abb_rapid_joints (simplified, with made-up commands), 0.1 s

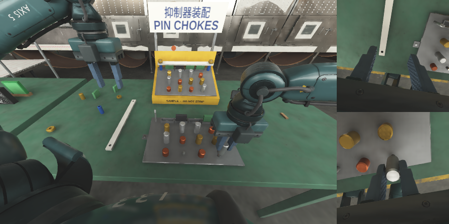R joints 117 25 -104 115 -69 78 64, 355 -48 916, 0 0 -100, 36 -93 0, 21. L joints 136 70 -102 113 -63 113 64, 339 328 1058, 0 1 -100, 29 -96 -1, 51. Torso joints 280. Base. Head 23 40. Camera 108 33 1217, 71 30 -64, 39 -92 0
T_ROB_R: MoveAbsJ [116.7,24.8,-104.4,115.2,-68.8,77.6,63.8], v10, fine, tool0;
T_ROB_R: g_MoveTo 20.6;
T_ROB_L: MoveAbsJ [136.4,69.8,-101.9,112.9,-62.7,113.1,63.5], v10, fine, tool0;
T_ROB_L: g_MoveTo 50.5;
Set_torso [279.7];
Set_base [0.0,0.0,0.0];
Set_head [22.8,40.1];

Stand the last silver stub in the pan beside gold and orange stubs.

T_ROB_R: MoveAbsJ [116.4,24.9,-104.7,115.4,-69.3,77.3,63.8], v20, fine, tool0;
T_ROB_R: g_MoveTo 0.3;
Set_base [0.1,-0.1,0.0];
